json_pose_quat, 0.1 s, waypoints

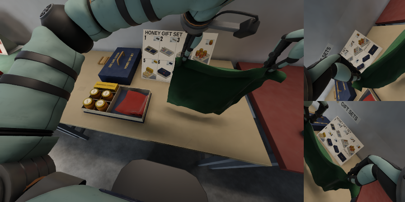R 464 -236 327, -1 8 -100, 99 16 0, 0, tips 13 31 104, 19 40 105, 4 39 106. L 478 -12 327, 1 13 -99, -100 7 0, 0, tips 12 -32 106, 18 -42 105, 4 -41 106. Base. Camera 164 17 511, 56 16 -82, 22 -97 -4
{"right": {"position": [0.464, -0.236, 0.327], "rotation": [0.028, -0.647, -0.761, -0.026], "gripper": 0.000, "thumb": [0.013, 0.031, 0.104], "index": [0.019, 0.040, 0.105], "middle": [0.004, 0.039, 0.106]}, "left": {"position": [0.478, -0.012, 0.327], "rotation": [0.050, -0.681, 0.729, 0.046], "gripper": 0.000, "thumb": [0.012, -0.032, 0.106], "index": [0.018, -0.042, 0.105], "middle": [0.004, -0.041, 0.106]}, "base": [0.000, 0.000, 0.000]}

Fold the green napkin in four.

{"right": {"position": [0.422, -0.235, 0.314], "rotation": [-0.039, -0.628, -0.777, 0.027], "thumb": [0.014, 0.050, 0.097], "index": [0.016, 0.028, 0.099], "middle": [0.004, 0.032, 0.102]}, "left": {"position": [0.436, -0.007, 0.314], "rotation": [0.050, -0.682, 0.728, 0.047], "thumb": [0.015, -0.056, 0.096], "index": [0.016, -0.027, 0.098], "middle": [0.004, -0.034, 0.103]}, "base": [0.000, -0.001, 0.000]}
